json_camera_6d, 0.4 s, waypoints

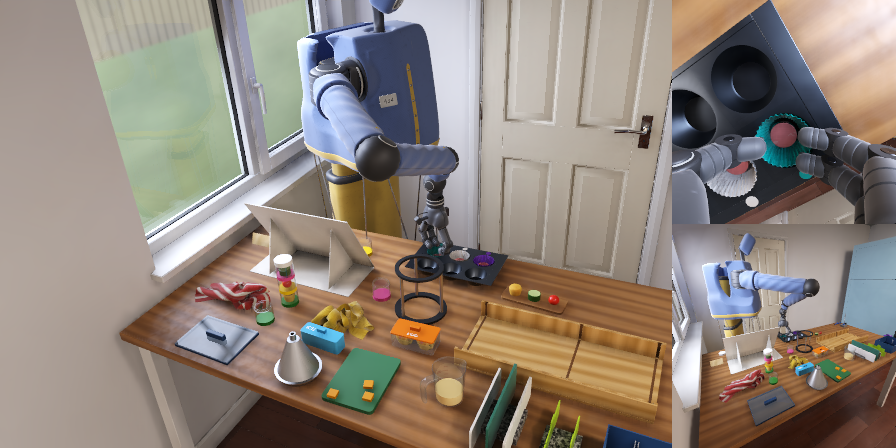R 359 89 2053, 11 88 47, -40 -39 83, 32, tips 0 -30 159, 15 24 161, -15 24 161. Base. Camera 1132, -10 -87 -47
{"arm": {"position": [0.359, 0.089, 2.053], "rotation": [-0.910, 0.281, -0.306, -0.400, -0.394, 0.828], "gripper": 0.032, "thumb": [0.000, -0.030, 0.159], "index": [0.015, 0.024, 0.161], "middle": [-0.015, 0.024, 0.161]}, "base": [0.000, 0.000, 0.000]}

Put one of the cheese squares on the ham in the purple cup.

{"arm": {"position": [0.361, 0.049, 1.921], "rotation": [-0.880, 0.330, -0.341, -0.421, -0.211, 0.882], "gripper": 0.039, "thumb": [0.000, -0.031, 0.159], "index": [0.015, 0.030, 0.161], "middle": [-0.015, 0.029, 0.160]}, "base": [0.000, 0.000, 0.000]}
